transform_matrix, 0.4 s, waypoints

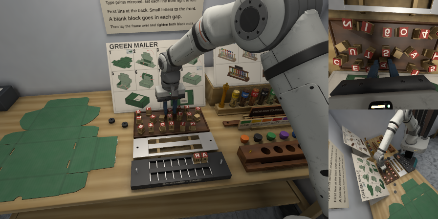R 662 -127 34, 0 0 -100, 44 90 0, 27. Base. Camera 226 261 521, 60 -49 -63, -64 -77 -1
matrix: -0.898 0.441 0.001 0.662 0.441 0.898 -0.002 -0.127 -0.002 -0.002 -1.000 0.034; gripper: 0.027
base: 0.000 0.000 0.000

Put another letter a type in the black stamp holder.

matrix: -0.898 0.439 0.001 0.662 0.439 0.898 -0.002 -0.127 -0.002 -0.002 -1.000 0.034; gripper: 0.000
